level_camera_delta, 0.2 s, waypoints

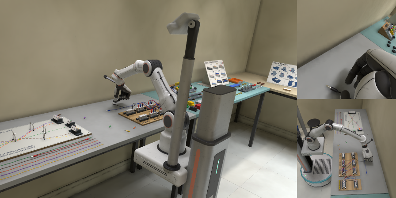R -158 754 2175, -16 99 7, 44 1 90, 6, tips 24 47 155, 25 87 157, 9 61 105, -14 57 94, -30 55 85. Base. Camera 785, 4 31 95, 99 -12 0

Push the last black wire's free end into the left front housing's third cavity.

R495508503500500500499t500500500i500500500m500499499r500500500l500500500
